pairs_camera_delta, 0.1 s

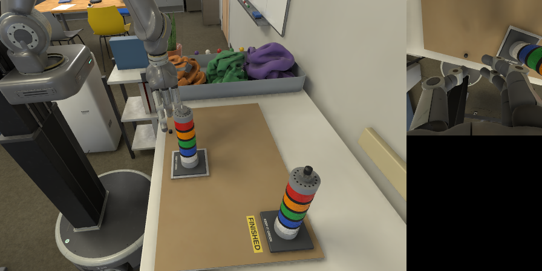R -127 -98 830, 5 75 66, 28 63 -73, 26, tips 0 -26 176, 30 24 178, 0 23 178, -30 125 157. Base. Camera 626, -5 -74 -67

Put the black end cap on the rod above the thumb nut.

position x=-2 y=+11 z=+27 rotation rx=-0.5 ry=-6.5 rz=-5.9 thumb thumb_x=+0 thumb_y=+0 thumb_z=+0 index index_x=+0 index_y=+0 index_z=+0 middle middle_x=+0 middle_y=+0 middle_z=-1 ring ring_x=+0 ring_y=+0 ring_z=+0 | base forward=+0 left=+0 turn_left=+0.0
